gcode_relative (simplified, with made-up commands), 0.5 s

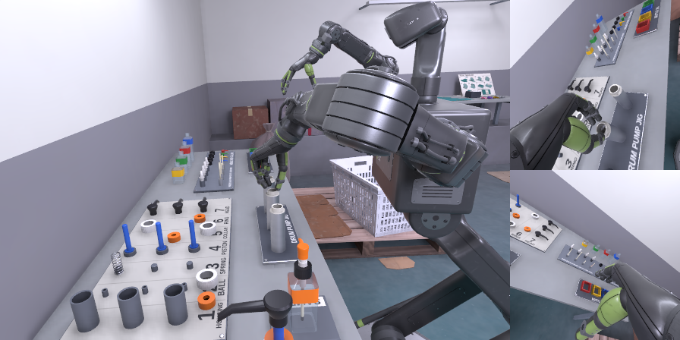R 328 -345 334, 0 0 -100, 100 0 0, 96, tips 15 -12 123, 21 106 124, 4 106 125, -13 107 122, -28 104 102. L 393 92 132, -1 1 -100, -86 52 1, 20, tips 14 -29 125, 24 -63 126, 7 -64 125, -10 -41 61, -22 -40 55. Base. Camera 313 822 413, 16 -94 -31, -99 -15 -4

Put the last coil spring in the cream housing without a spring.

T1 G91 G1 X-0.3 Y-0.2 Z0.0
T2 G91 G1 X40.6 Y29.5 Z22.6 A0.1 B0.0 C2.1 S31.1
T2 M100 (thumb) 0.4 1.7 -0.1
T2 M100 (index) 0.0 -2.6 0.0
T2 M100 (middle) 0.0 -2.0 0.0
T2 M100 (ring) 0.2 -0.3 3.7
T2 M100 (little) 0.2 0.6 3.5
